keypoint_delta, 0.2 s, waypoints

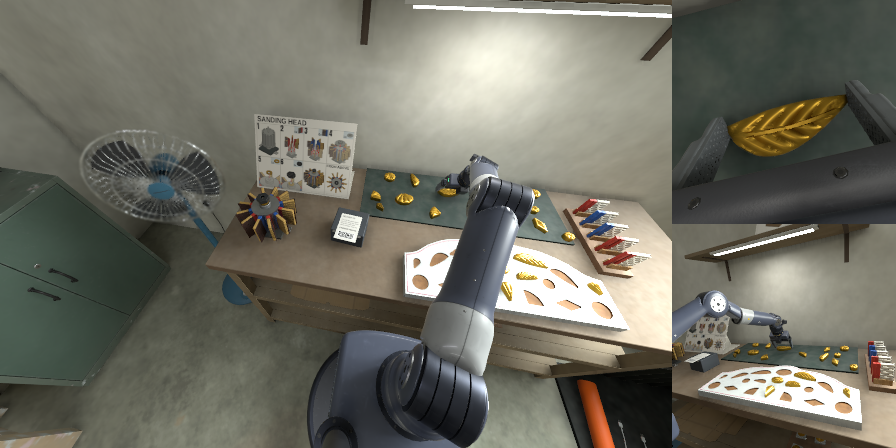R 490 663 704, 5 86 50, 100 0 -10, 99. Base. Camera 707, 0 79 61, 100 0 0

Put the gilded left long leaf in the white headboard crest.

R500477498503506488494499503 B500500500
